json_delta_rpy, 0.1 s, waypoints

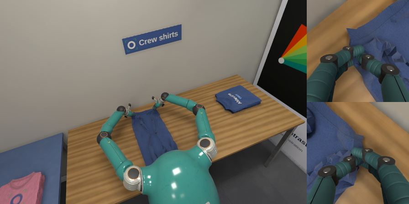R 744 -114 77, 45 34 -83, 68 -72 8, 0, tips 0 0 145, 12 -3 145, -12 9 149. L 748 104 77, 45 -33 -83, -69 -72 -8, 0, tips 0 4 146, 12 2 145, -12 -8 148. Base. Camera -365 168 1185, 72 -18 -67, -34 -93 -11

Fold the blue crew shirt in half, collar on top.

{"right": {"position": {"x": -11.1, "y": 0.0, "z": 12.1}, "rotation": {"roll": -0.2, "pitch": 0.7, "yaw": 1.5}, "thumb": {"thumb_x": 0.0, "thumb_y": 14.2, "thumb_z": -7.4}, "index": {"index_x": 0.0, "index_y": -8.7, "index_z": -4.8}, "middle": {"middle_x": 0.0, "middle_y": -16.6, "middle_z": -7.5}}, "left": {"position": {"x": -11.6, "y": 1.2, "z": 12.6}, "rotation": {"roll": 0.0, "pitch": 0.3, "yaw": -2.0}, "thumb": {"thumb_x": 0.0, "thumb_y": -16.4, "thumb_z": -8.6}, "index": {"index_x": 0.0, "index_y": 9.0, "index_z": -5.1}, "middle": {"middle_x": 0.0, "middle_y": 17.4, "middle_z": -7.6}}, "base": {"forward": -0.1, "left": 0.1, "turn_left": 0.0}}
